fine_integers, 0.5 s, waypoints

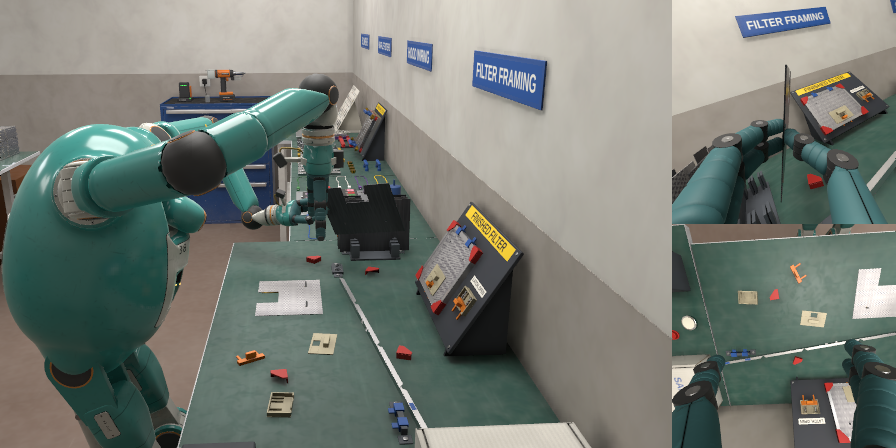R 448 -236 322, 0 0 -100, 0 100 0, 126, tips 0 -75 146, 12 74 147, -12 74 147. L 486 339 174, 90 -38 20, -29 -87 -39, 0, tips 0 7 145, 12 -7 146, -12 -6 146. Base. Camera 410 -1377 676, 6 95 -30, 100 -6 0
44843,-23613,32190,19,-31405,21,12610,0,-7489,14559,1152,7364,14674,-1151,7364,14674,48645,33852,17387,-18216,7870,-24252,0,0,691,14466,1151,-658,14588,-1152,-607,14637,0,0,0

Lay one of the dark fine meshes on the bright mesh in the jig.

44849,-23617,32205,19,-31408,24,12610,0,-7487,14560,1152,7360,14675,-1151,7360,14675,44450,29868,14389,-12360,15201,-24556,23,0,-687,13739,1151,357,14159,-1151,567,14121,-8,5,-1
